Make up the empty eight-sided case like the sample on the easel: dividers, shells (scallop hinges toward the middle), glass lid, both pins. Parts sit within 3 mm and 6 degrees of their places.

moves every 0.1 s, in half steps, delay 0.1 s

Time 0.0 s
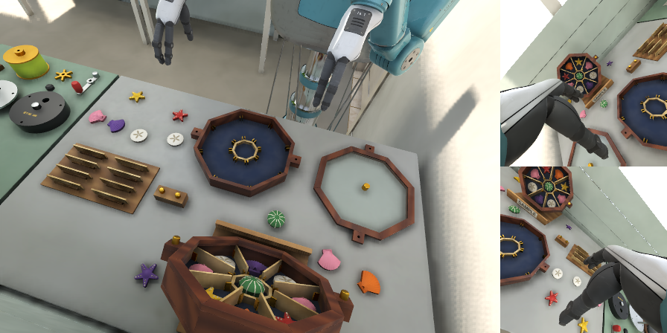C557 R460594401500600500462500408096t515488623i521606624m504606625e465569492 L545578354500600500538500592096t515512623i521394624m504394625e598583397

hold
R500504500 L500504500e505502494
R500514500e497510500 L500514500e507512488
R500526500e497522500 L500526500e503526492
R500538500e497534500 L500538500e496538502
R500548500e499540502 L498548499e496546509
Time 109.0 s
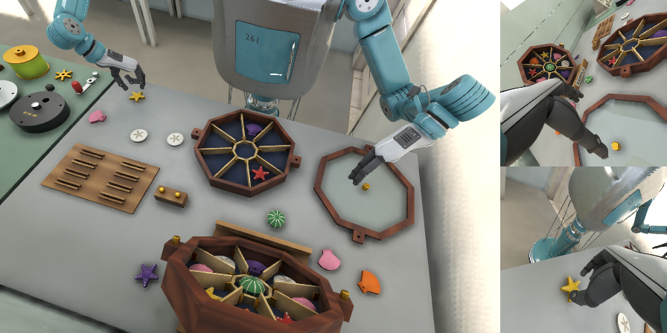C557 R412645418500600500598500520022t515521624i515573625m506544575e391575476 L584621332500600500586500551096t515512623i521394624m504394625e622620392

R500534500
R500528500
R500516500
hold
hold
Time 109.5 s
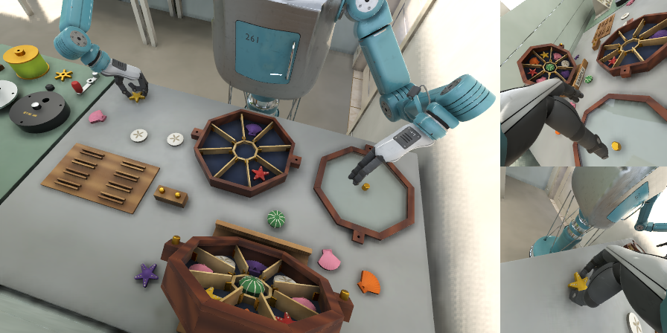C557 R412650418500600500598500520022t515521624i515572625m506544575e390576474 L584621333500600500586500551096t515512623i521394624m504394625e622620392

Rt500505500i500496500
R498502499502500501500
hold
Rt500504500i500495500
Ri500495500
Rt500503500i500494500
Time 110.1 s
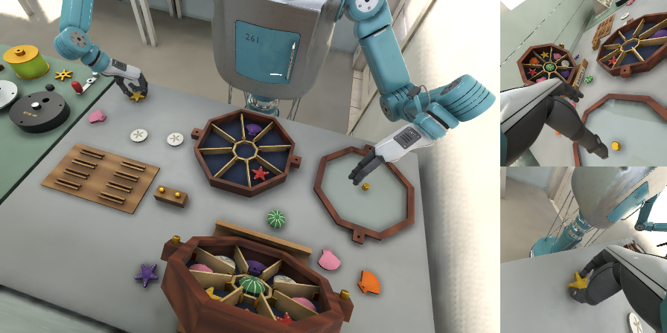C557 R413650418500600501598500520015t516527624i515570626m506544575e390576474 L584621333500600500586500551096t515512623i521394624m504394625e622620392

Rt499503500i500493500
Rt499504500i500493499
R497504500t500499500i500496499
Rt501503499i501494498m500500499
R497504500499502502500t501506498i501491498m500500497
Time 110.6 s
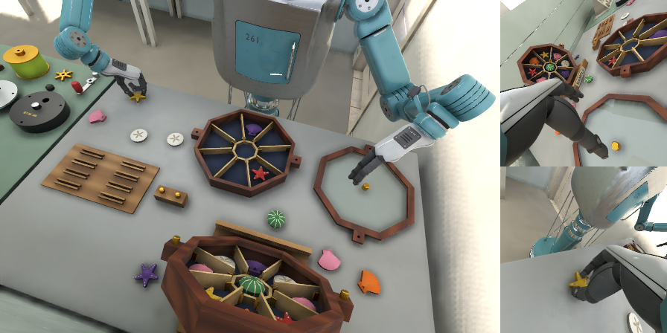C557 R413650418500600501598500520012t515528624i515567626m506544575e390576474 L584621333500600500586500551096t515512623i521394624m504394625e622620392

R497500500i501492498
R497476500m500500497
R502446497m500500497
R519422484i501494499m500500497
R537416468m500500497
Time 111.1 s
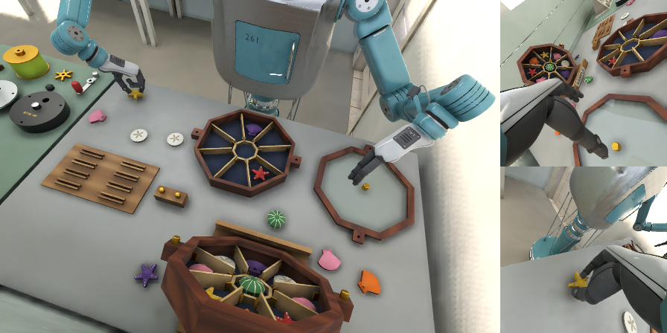C557 R413643418500600500598500519011t515529624i515565625m507544570e391575476 L584621333500600500586500551096t515512623i521394624m504394625e622620392

R561442446
R580476427m500500497
R590496417i501495499m500500497
R593500417i501494499e506500399
R594500418498500499500
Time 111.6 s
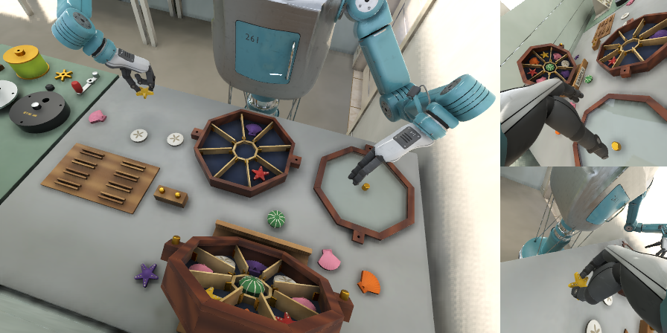C557 R432633401499600501598500520011t515529624i515566626m507544566e390575456 L584621332500600500586500551096t515512623i521394624m504394625e622620392

R593500417i501493498
R593500417
R593500417e540502397
R593500417e550500397
R593500417e557500401
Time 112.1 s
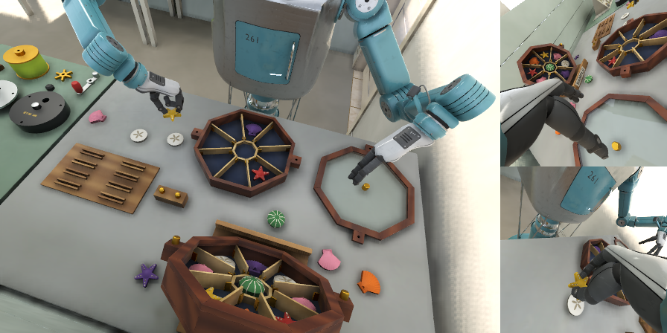C557 R456633379499600501598500520011t515529624i516565625m507544565e400575428 L584621332500600500586500551096t515512623i521394624m504394625e622620392

R591502416e567504405
R590502417e575504411
R587504421e580506420
R581510429e580510430
R557524448e562516454
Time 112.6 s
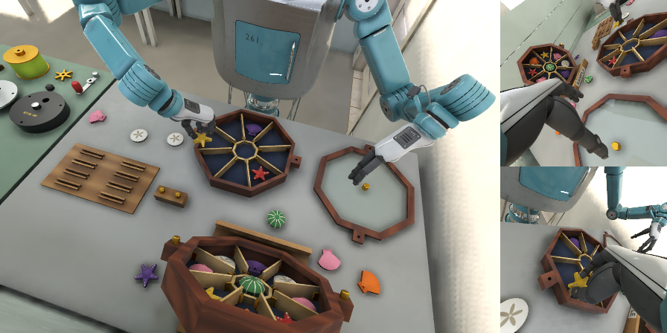C557 R480633358500600501598500520011t515529624i516565625m507544565e420577405 L584621333500600500586500551096t515512623i521394624m504394625e622620392

R530536470e538520476
R510526487
Rt501505499i500495499
Rt501503499i500497499
R500500500t501504499m500500501
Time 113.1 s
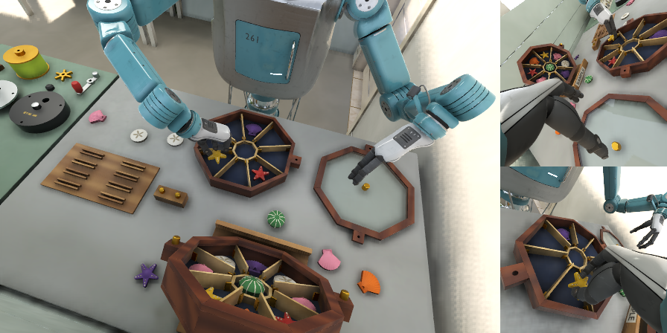C557 R487639352500600500598500520011t516529624i515565625m507544565e426580402 L584621332500600500586500551096t515512623i521394624m504394625e622620392

Rm500500502
R500508500
R499522502
R498530503
R499532502
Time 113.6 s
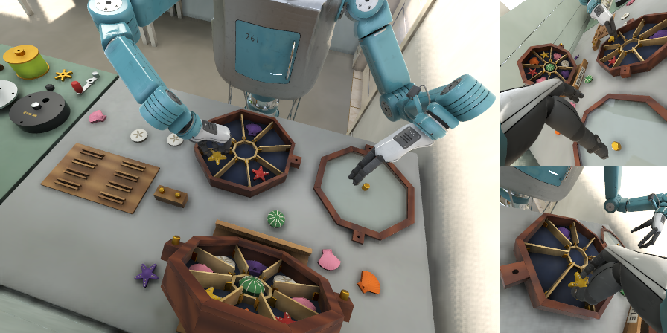C557 R487642352500600500598500520011t516529624i515566625m507544567e426582402 L584621332500600500586500551096t515512623i521394624m504394625e622620392

R499530502
R500528500
R500520500
hold
R500502500
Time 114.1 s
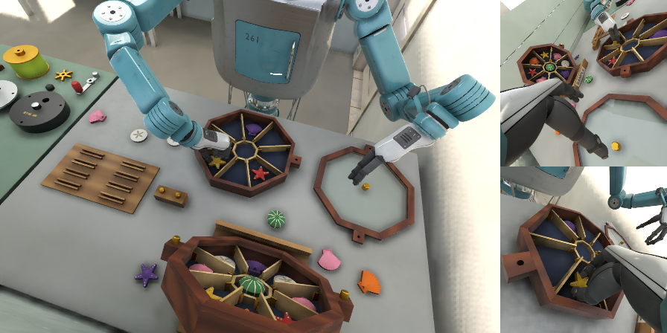C557 R487648352500600500598500520011t516529624i515566625m507544567e427585402 L584621332500600500586500551096t515512623i521394624m504394625e622620392

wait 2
Rt500502500i500498500
R500502500503500500500t500499500i500499500
R500500500i500501500
R500500500500500500500t500498500i500502500
R500500500497500500500t500498500i500503500
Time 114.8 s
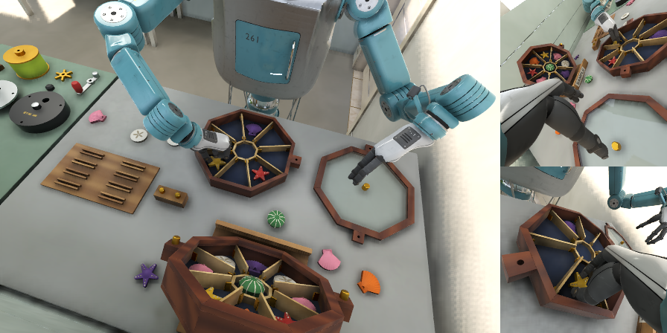C557 R487648352500600501598500520013t516527624i515567625m507544567e427585402 L584621332500600500586500551096t515512623i521394624m504394625e622620392

Rt500497500i500504500
Rt500496500i500504500
Rt500496500
Rt500496500
Rt500496500
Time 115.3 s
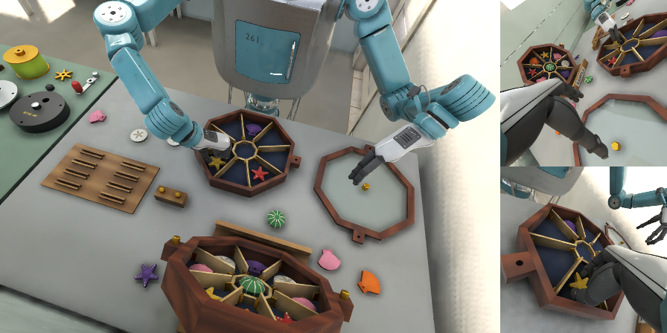C557 R487648352500600500598500520017t516525624i515571625m507544567e427585402 L584621333500600500586500551096t515512623i521394624m504394625e622620392

hold
hold
hold
hold
Ri500499500
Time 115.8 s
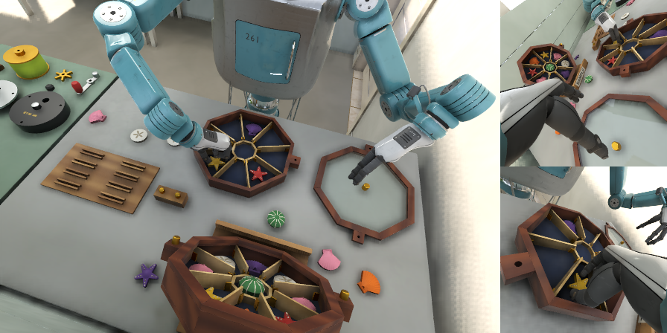C557 R487648352500600500598500520019t516524624i515571625m507544567e427585402 L584621333500600500586500551096t515512623i521394624m504394625e622620392

hold
hold
hold
hold
Ri500501500
R500494500t499495501i500504500m500500502
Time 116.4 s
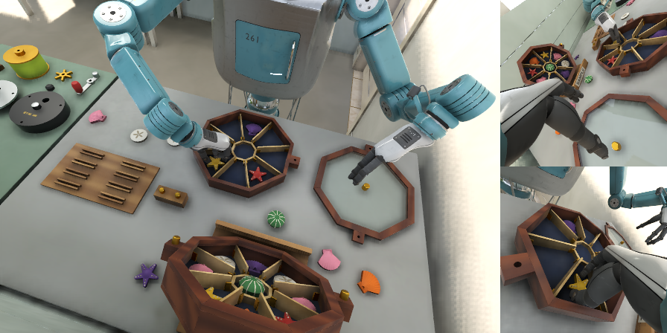C557 R487648352500600500598500520019t516523624i515570625m507544567e427585402 L584621333500600500586500551096t515512623i521394624m504394625e622620392

R500468500t499488500i500510500m500499504
R493440502500504500500t499483500i500512500m500500505e482462504
R470428510500518500500t499487500m500500504e455452524
R443436519500530500500t500496500m499500503e432456547
R409460531500536500500t500502500e416472572
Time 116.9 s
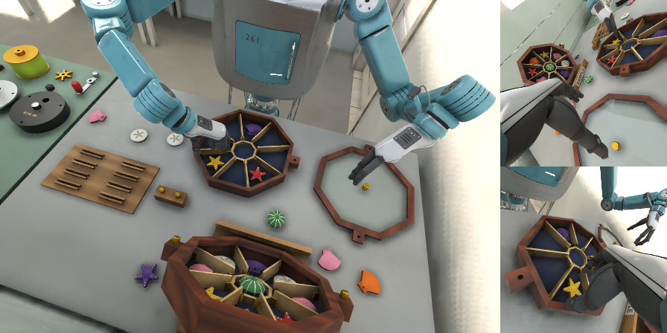C557 R480635354500600500600500508041t515507624i515583625m506544573e418577407 L584621332500600500586500551096t515512623i521394624m504394625e622620392

R386486539501536498500m500500501e411486591
R376500542501536498500m500500501e418494599
R378502543500538500500e430496600
R378500543502538501500e441496601
R379500541502536501500e455496596
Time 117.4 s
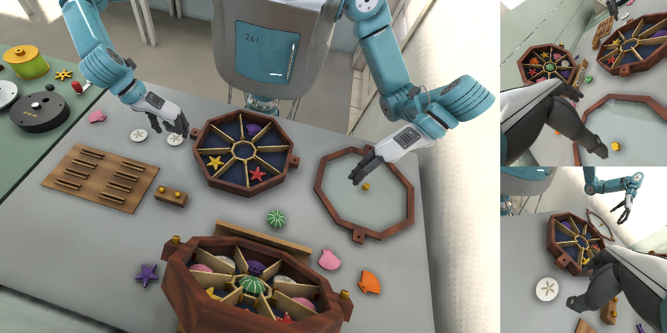C557 R449633365500600500596500474038t515510624i515583625m506543574e397574433 L584621333500600500586500551096t515512623i521394624m504394625e622620392

R380504540502536501500e466498592
R392512537500534500500e475502584
R422528527500528500500
R456536515502520501500
R484524505502510501500
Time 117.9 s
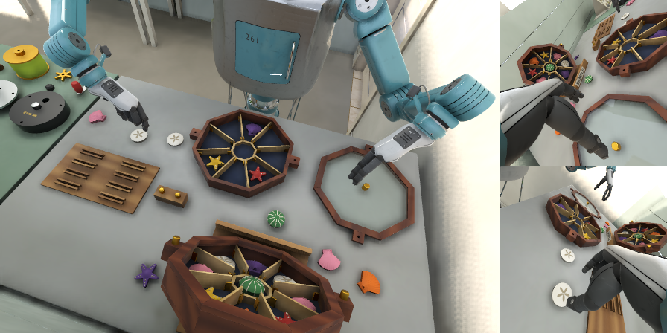C557 R425638373500600500586500448038t515510624i515583625m506543574e391575451 L584621333500600500586500551096t515512623i521394624m504394625e622620392

R497508500500504500500
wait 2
R500500500
hold
R500504500
R500520500
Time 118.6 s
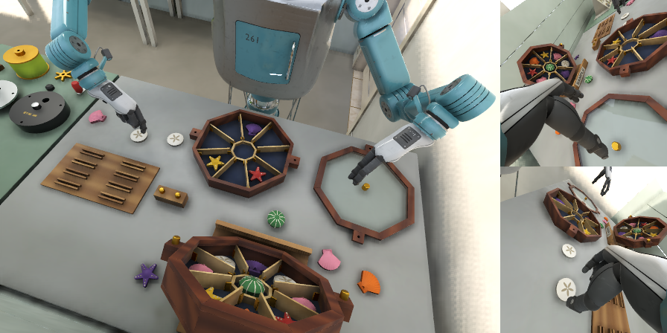C557 R425639373500600500585500447038t515510624i515583625m506543574e391576452 L584621333500600500586500551096t515512623i521394624m504394625e622620392

R500536503
R500542503
R499540502
R500534500
R500526500
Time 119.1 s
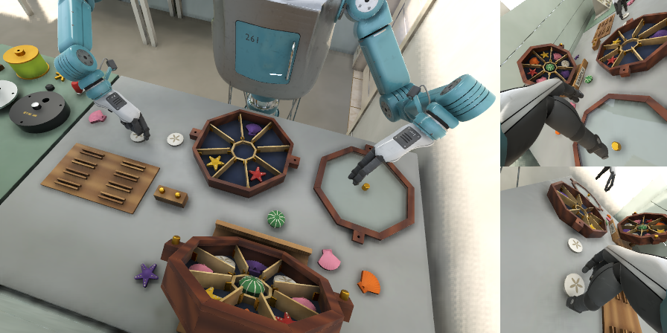C557 R425649374500600500585500447038t515510624i515583625m506543574e392579450 L584621333500600500586500551096t515512623i521394624m504394625e622620392

R502516501
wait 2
Ri500499500
Rt500505500i500495500
R500502500503500500500
Ri500495500
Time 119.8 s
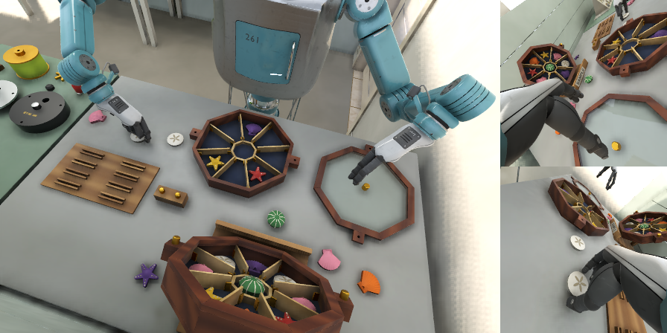C557 R425650374500600500585500447035t515512624i515581625m506543574e392580450 L584621333500600500586500551096t515512623i521394624m504394625e622620392

Rt500504500i500495500
Rt500504500i500495500
Rt500504500i500495500
R497504500500500500500t501500500i500499500
R497504500498500499500t501504500i501495500m500500498
Rt501506499i501493499m500500497
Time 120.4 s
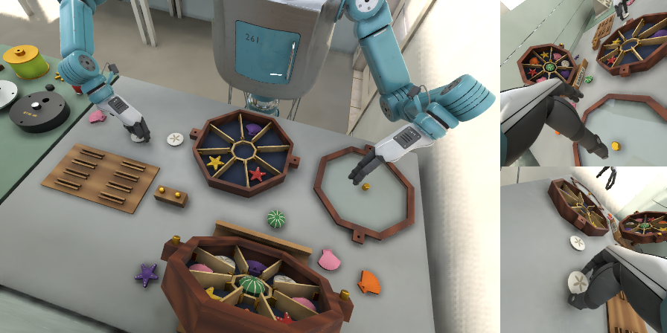C557 R425650373501600500585499447030t515515624i515578625m506543574e392580450 L584621333500600500586500551096t515512623i521394624m504394625e622620392

R499504502498500499500t500507499i501492499m500500497
Rm500500497
Rm500500497
Rm500500497
R499498502498500499500m500500497
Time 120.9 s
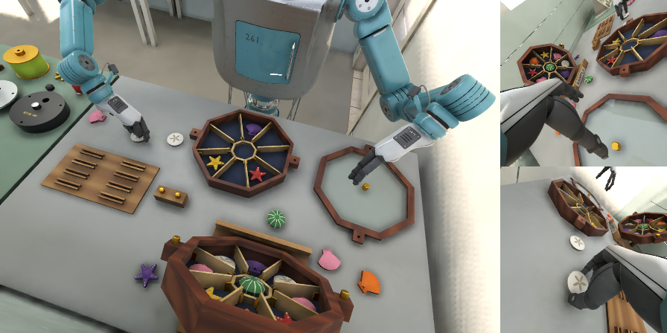C557 R425650373501600500585499447029t515516624i515576625m506543569e392580450 L584621333500600500586500551096t515512623i521394624m504394625e622620392

R499476502498494499500
R504448501498486499500m500500497
R524422498500474500500e501472488
R550414497502466501500
R584440498502464501500m500501499
